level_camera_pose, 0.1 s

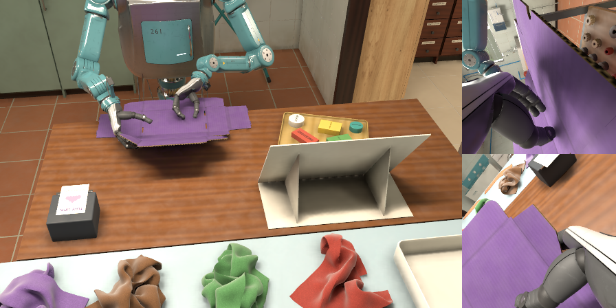R -285 948 1268, 95 25 -19, -30 53 -80, 69, tips 15 5 124, 21 90 125, 4 88 126. L -155 1010 1454, 19 51 -84, 96 7 26, 29, tips 15 -25 124, 19 -67 125, 4 -69 126. Base. Camera 1866, 0 63 77, 100 0 0
R429737567595525481470553420069t500500500i500500500m500500500 L461753613519551416596507526029t500500500i500500500m500500500 B500500500

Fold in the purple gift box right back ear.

R428737576595528487476542412068t499500500i500497501 L462755613520553417596505526030i502497501
